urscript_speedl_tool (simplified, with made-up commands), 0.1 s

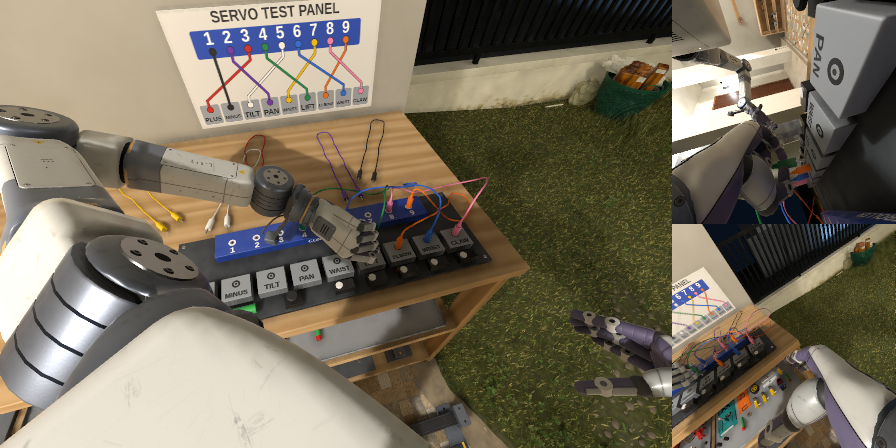R 351 420 120, -76 53 37, 51 15 85, 96, tips 15 -12 123, 21 106 124, 4 106 125, -13 107 122, -28 104 102. L 78 451 335, 83 46 32, -39 4 92, 1, tips 15 -35 106, 20 -56 108, 7 -45 63, -10 -43 56, -22 -42 51. Base. Head 40 50. Camera 526, 0 77 64, 100 0 0

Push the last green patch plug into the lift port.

right: speedl(in_tool([0.000, 0.000, 0.000, 0.00, 0.00, 0.00]), a=5)
right: rq_move(0)
right: set_thumb([0.000, 0.000, 0.000])
right: set_index([0.000, 0.000, 0.000])
right: set_middle([0.000, 0.000, 0.000])
right: set_ring([0.000, 0.000, 0.000])
right: set_little([0.000, 0.000, 0.000])
left: speedl(in_tool([0.012, 0.003, 0.005, 0.00, 0.00, 0.00]), a=5)
left: rq_move(255)
left: set_thumb([0.000, 0.000, 0.000])
left: set_index([0.000, 0.000, 0.000])
left: set_middle([0.000, 0.000, 0.000])
left: set_ring([0.000, 0.000, 0.000])
left: set_little([0.000, 0.000, 0.000])
set_base([0.000, 0.000, 0.00])
set_head([0.00, 0.00])
